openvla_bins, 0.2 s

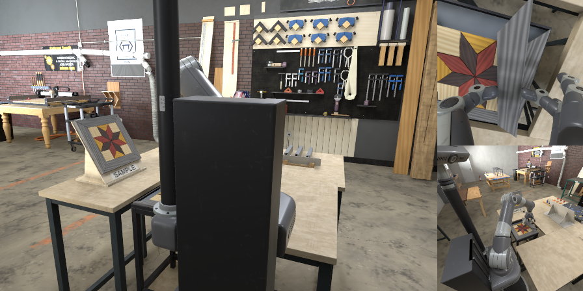R -148 152 1367, -4 97 23, 20 -22 95, 41, tips 0 -34 158, 30 102 173, 0 30 160, -30 102 172. Base. Camera 543, 1 -97 -24

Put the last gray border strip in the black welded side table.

108 130 122 131 79 116 44 128 128 128 128 128 128 128 128 128 128 128 128 128 128 128
